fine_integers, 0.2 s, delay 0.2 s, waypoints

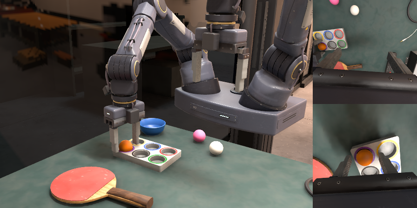R 584 -4 34, 0 0 -100, -100 0 0, 65. L 493 232 248, 0 0 -100, 0 100 0, 110. Camera 1083 635 418, -66 -68 -31, -72 70 1
58376,-434,3430,-22215,22184,44,6499,49317,23222,24840,0,-31397,12,11000

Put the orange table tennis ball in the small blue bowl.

58369,-386,3250,-22186,22237,102,3499,49298,23164,24825,1,-31406,2,11000
